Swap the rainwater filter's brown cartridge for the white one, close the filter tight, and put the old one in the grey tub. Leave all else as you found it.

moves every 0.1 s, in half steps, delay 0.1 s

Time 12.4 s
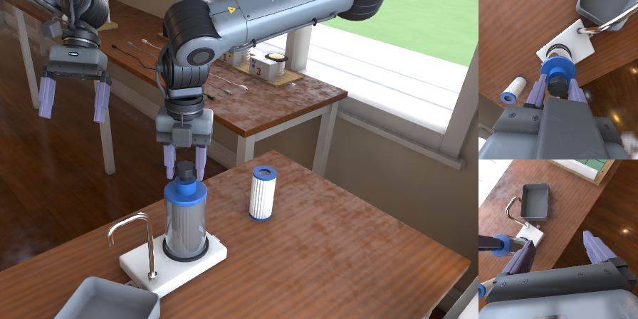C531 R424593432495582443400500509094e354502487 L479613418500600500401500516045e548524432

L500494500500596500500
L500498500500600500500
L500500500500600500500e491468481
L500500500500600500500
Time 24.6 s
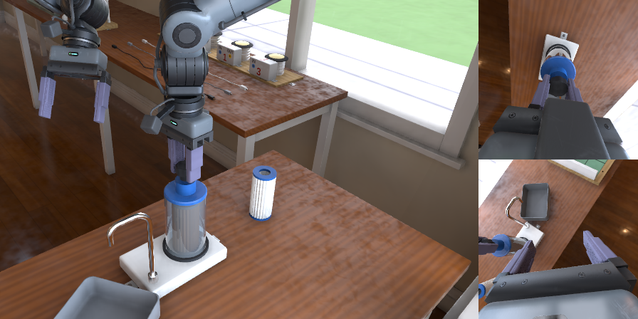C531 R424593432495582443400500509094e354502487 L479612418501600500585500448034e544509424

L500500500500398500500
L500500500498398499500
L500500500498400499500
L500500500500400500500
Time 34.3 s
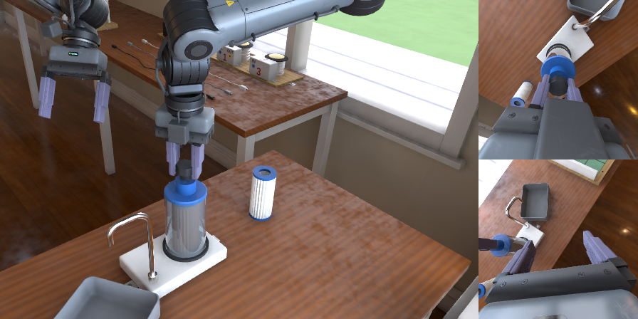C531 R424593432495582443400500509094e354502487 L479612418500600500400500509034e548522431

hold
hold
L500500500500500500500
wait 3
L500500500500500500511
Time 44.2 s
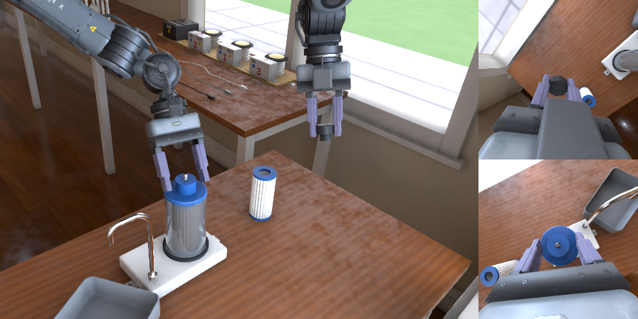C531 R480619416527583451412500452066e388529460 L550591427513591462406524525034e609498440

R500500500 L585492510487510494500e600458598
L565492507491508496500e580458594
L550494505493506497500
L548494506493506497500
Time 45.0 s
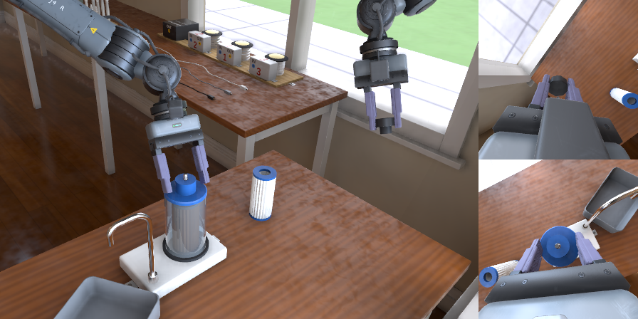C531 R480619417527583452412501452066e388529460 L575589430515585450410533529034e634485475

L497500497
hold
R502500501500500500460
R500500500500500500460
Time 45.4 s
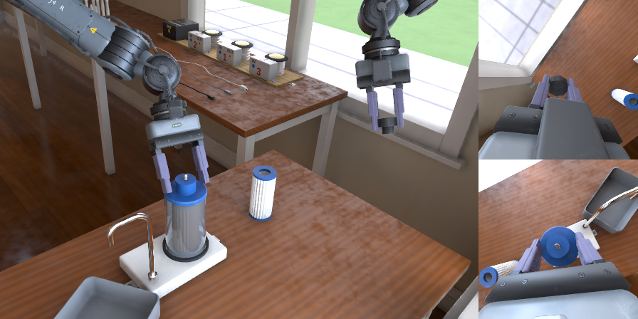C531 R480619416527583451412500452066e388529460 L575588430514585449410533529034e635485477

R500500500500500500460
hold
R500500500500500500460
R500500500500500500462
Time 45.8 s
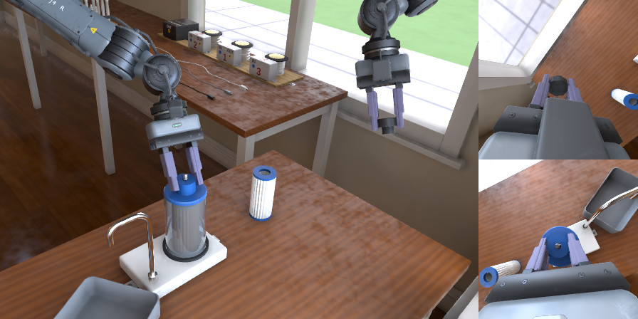C531 R480619416527583451412500452038e388529460 L575588430514585449410533529034e635485477

R500496500
R500476500
R500450500
R501422498
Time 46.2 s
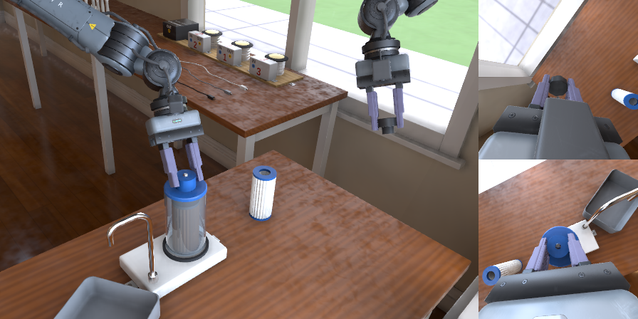C531 R480613417527583451412500452038e386528460 L575588430514585449410533529034e635485477

R500404500
R500394500
R500394500
R503394499
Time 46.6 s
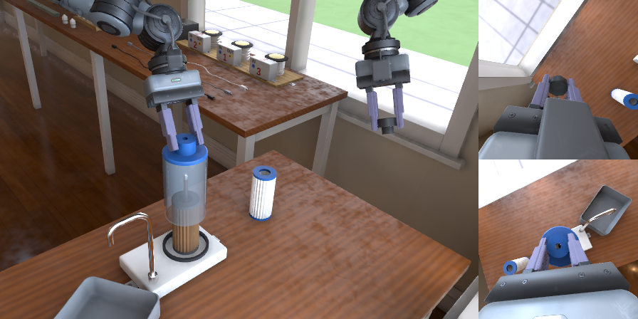C531 R480591417527583452412501452038e381523460 L575588430514585449410533529034e635485477

R505398498e521494472
R518410495500498500500e545494455
R536428492e563484434
R562460489500496500500e574464419
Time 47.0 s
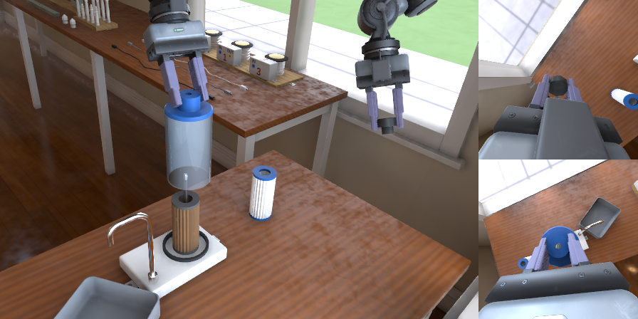C531 R484571416528583452413501451038e390521450 L575588430514585449410533529034e635485477

R584490483499494502500e580468425
R596510482499492502500e586492451
R601520485500490500500e581508471
R597536485501490498500e570524492
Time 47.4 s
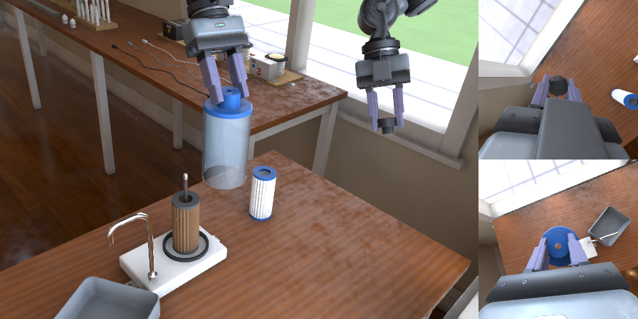C531 R505572413530583453416500446038e408518438 L575588430515585449410533529034e635485477

R585554486501490498500e554526503
R565574492500488500500
R545590492498488499500
R524600496498490499500
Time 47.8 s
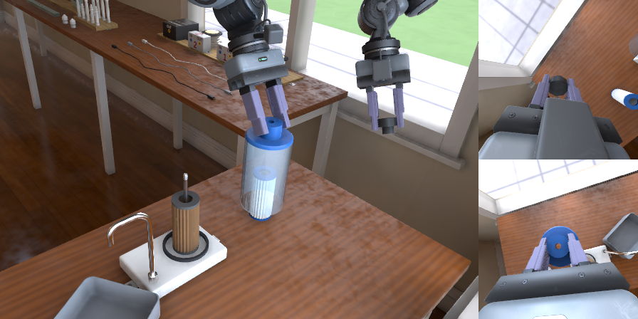C531 R520588410533583456420500439038e418522439 L575588430514585449410533529034e635485477

R507604499500490500500
R499604502501490498500
R497600501501492498500
R497580501500494500500
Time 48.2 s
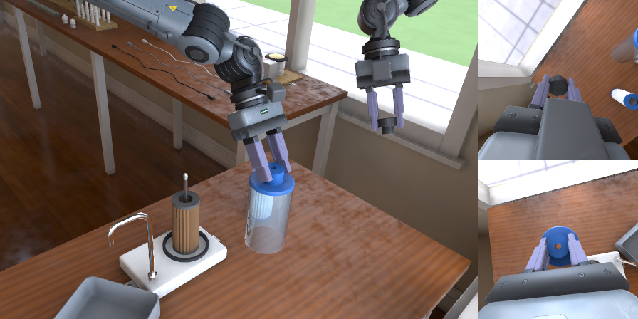C531 R521611410537583458425500434038e421525440 L575588430514585449410533529034e635485477

R499556502500496500500
R499528502500498500500
hold
hold
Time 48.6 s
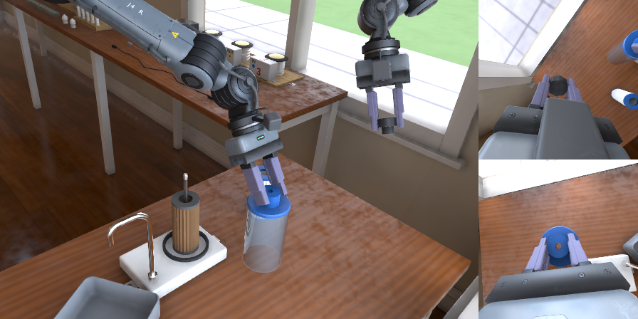C531 R521619410537583459426500433038e424527442 L575588430514585449410533529034e635485477

hold
R499514497
R500526496
R501526498501500498500
R501520498
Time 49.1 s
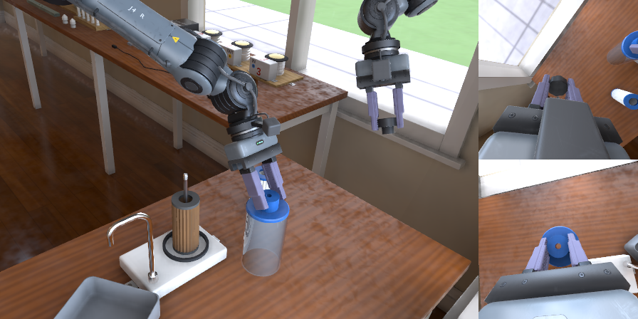C531 R521622410538583459426500433038e425528443 L575588430514585449410533529034e635485477

R498518499
R498516499
R499510502
R500502500
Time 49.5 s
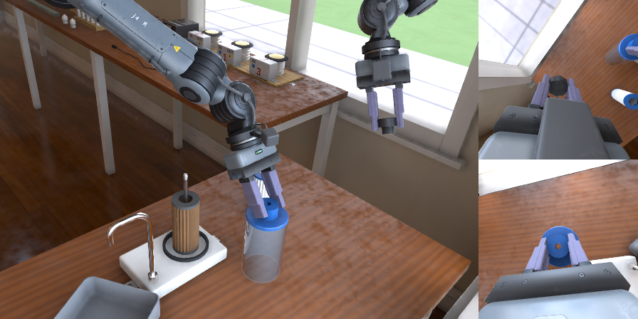C531 R521626409538583459426501433038e427529443 L575588430514585449410533529034e635485477

hold
hold
R500500500
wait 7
R500500500500500500540
R500500500500500500540
R500500500500500500540
R500500500500500500540
R500500500500500500540
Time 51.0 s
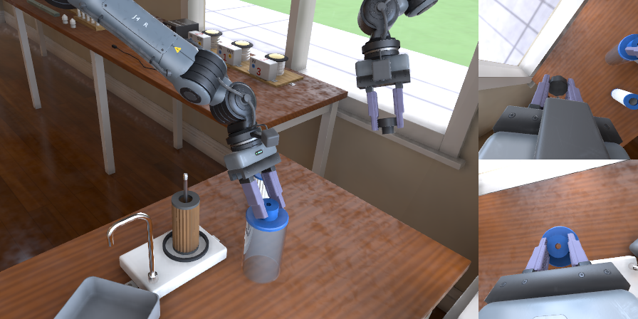C531 R521626410538583459426500433042e427529443 L575588430514585449410533529034e635485477

R500500500500500500531
hold
hold
R499496502
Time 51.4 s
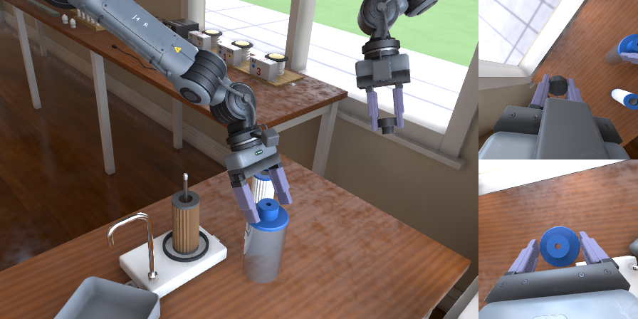C531 R521626410538583459426500433080e427529443 L575588430514585449410533529034e635485477

R489480510
R477462521
R464450530
R454448538500502500500
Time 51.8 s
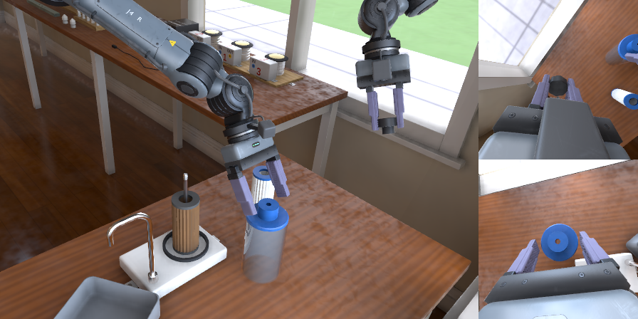C531 R517620413538583459426500433080e418527442 L575588430514585449410533529034e635485477

R435460547500508500500
R418474555500514500500
R411482556500516500500
R411490552500516500500
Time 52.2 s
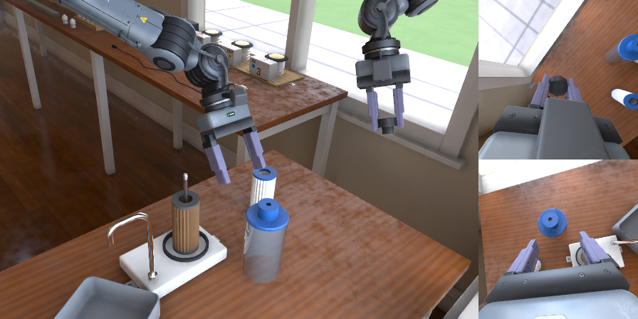C531 R502612424535583456421500438080e401523445 L575588430514585449410532529034e635485477

R407502535498516499500
R408518513498516499500
R424536483500514500500
R447550463500512500500
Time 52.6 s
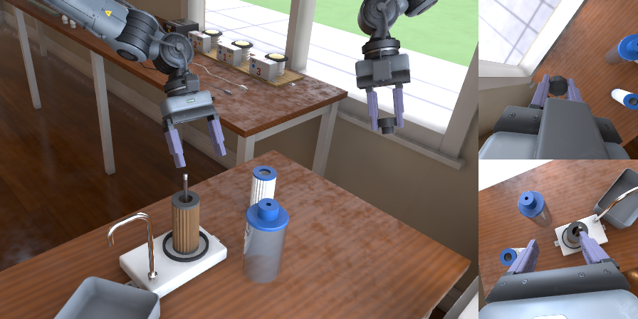C531 R482614429529583452414500448080e389519449 L575588430514585449410533529034e635485477

R475560458
R500560462
R513554466
R515544472
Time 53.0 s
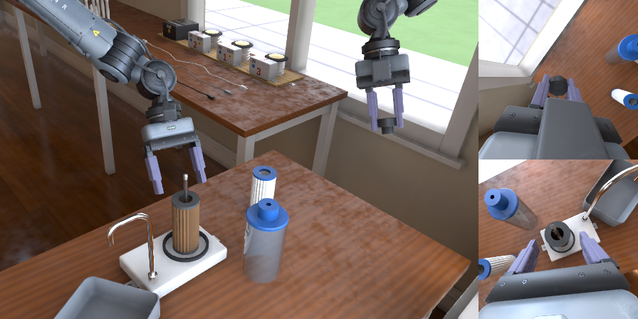C531 R478626420528582451412500452080e394524450 L575588430515585449410533529034e635485477

R512534479
R508522486
R503512493
hold
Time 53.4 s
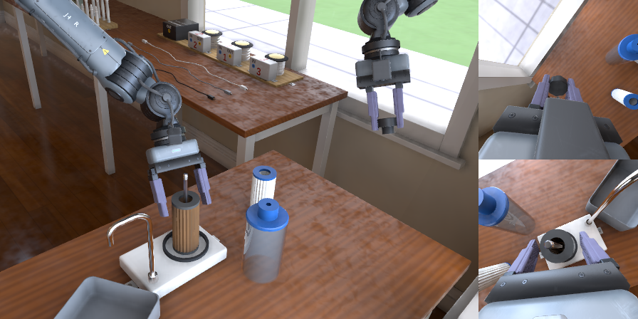C531 R480633416528582451412500452080e398527450 L575588430514585449410533529034e635485477

hold
R500498500500500500460
R500500500500500500460
R500500500500500500460
hold
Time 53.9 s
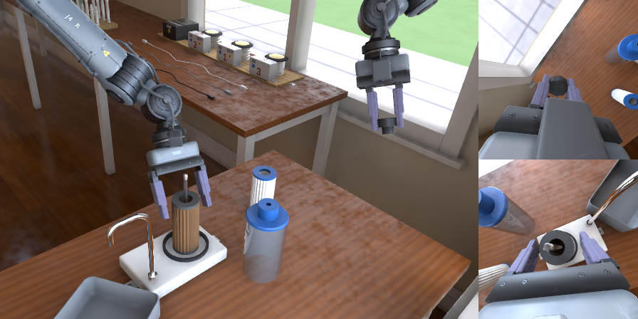C531 R480633416528582451412500452071e398527450 L575588430514585449410533529034e635485477

R500500500500500500460
R500500500500500500460
R500500500500500500490
R500484500500500500490
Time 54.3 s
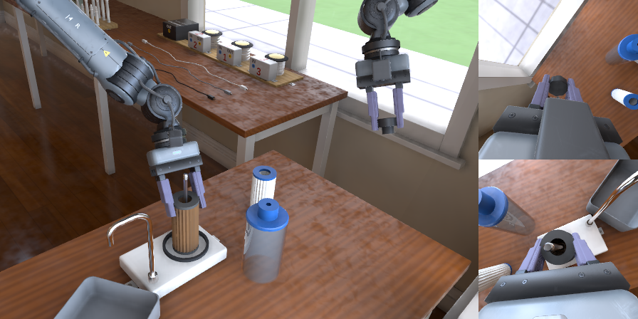C531 R480633416528583451412501452054e398527450 L575588430514585449410533529034e635485477

R500462500500500500490
R498434499
R500408500
R501394498
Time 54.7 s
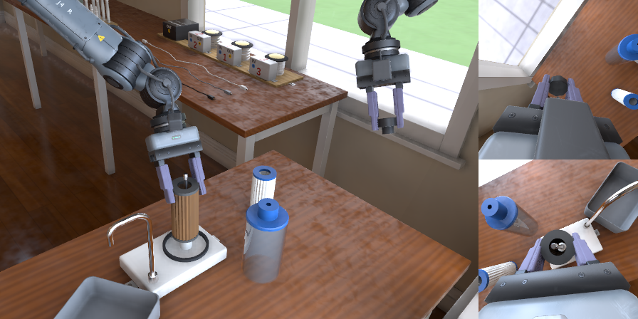C531 R480619416527583451412500452054e392521448 L575588430514585449410533529034e635485477

R501394498e464456492
R500394500
R502394501
R498404495
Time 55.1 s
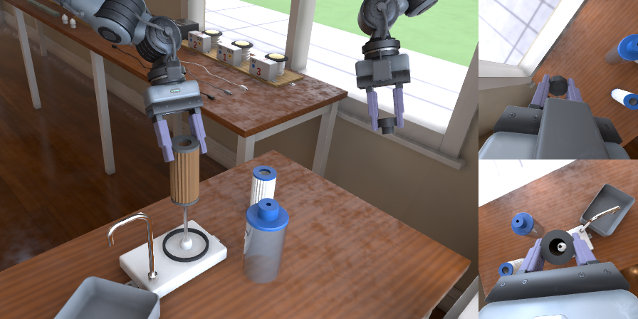C531 R480595416528582451412501452054e384512448 L575588430514585449410533529034e635485477

R493418486
R479442469499502502500
R465470447
R453490430
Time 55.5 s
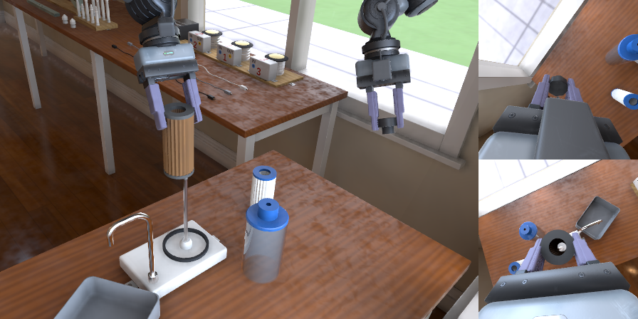C531 R476582410527582450412500452054e380506447 L575588430514585449410533529034e635485477

R443496417500502500500
R439498413
R439498411
R439502413498502499500
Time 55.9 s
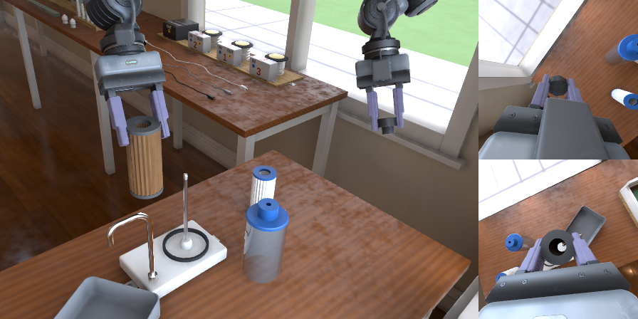C531 R462582390526583450412500453054e375501450 L575588430514585449410533529034e635485477

R440504414e495482498
R440514415500502500500
R441526416500502500500
R449546424500502500500
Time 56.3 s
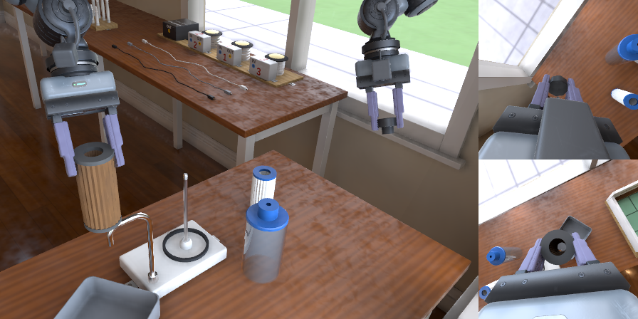C531 R451585373526582450411500454054e374498449 L575588430514585449410533529034e635485477

R454562433500504500500
R463578446
R472590461
R480600476499502502500
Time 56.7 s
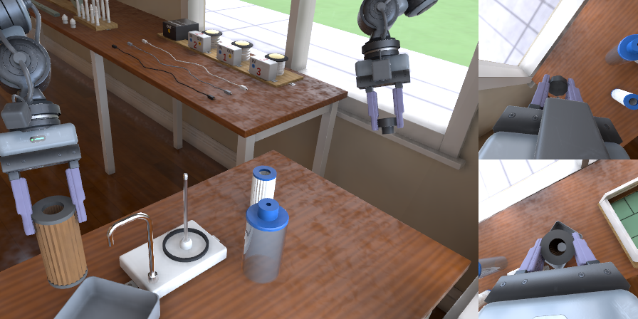C531 R440602358525582450410501456054e383506445 L575588430514585449410533529034e635485477

R491602487
R498590495500502500500
R500568500
R501538503
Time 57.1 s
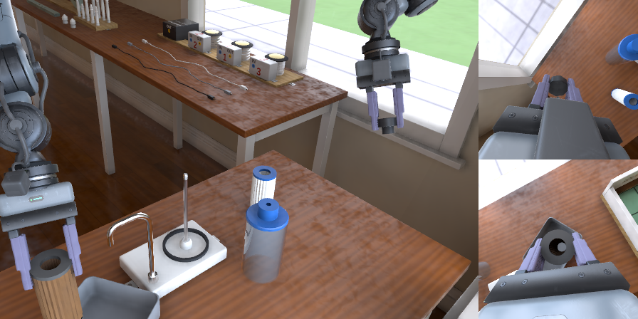C531 R439622356525582449410500457054e394517444 L575588430514585449410533529034e635485477

R501514503
hold
hold
R502502501
